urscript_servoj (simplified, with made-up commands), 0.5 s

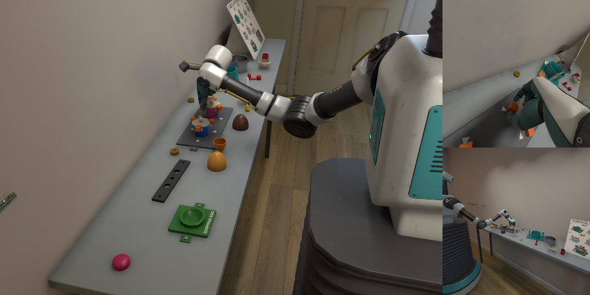R joints 35 32 81 2 -86 54, 553 -532 857, 8 4 -100, 47 -88 0, 15, tips 16 26 125, 16 68 126, 7 44 71, -10 41 61, -21 39 56. Torso joints 279. Base. Camera 227 546 1403, 19 -82 -55, -97 -23 0
servoj([0.6105, 0.5551, 1.4058, 0.0274, -1.4935, 0.9405])
rq_move(215)
set_thumb([0.016, 0.026, 0.125])
set_index([0.016, 0.068, 0.126])
set_middle([0.007, 0.044, 0.071])
set_ring([-0.010, 0.041, 0.061])
set_little([-0.021, 0.039, 0.056])
set_torso([0.279])
set_base([0.000, 0.000, 0.0000])

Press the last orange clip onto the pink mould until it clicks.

servoj([0.7066, 0.4674, 1.2953, -0.1061, -1.5108, 0.8455])
rq_move(214)
set_thumb([0.015, 0.026, 0.125])
set_index([0.015, 0.068, 0.126])
set_middle([0.007, 0.044, 0.073])
set_ring([-0.010, 0.041, 0.065])
set_little([-0.021, 0.039, 0.060])
set_base([0.000, 0.000, 0.0001])
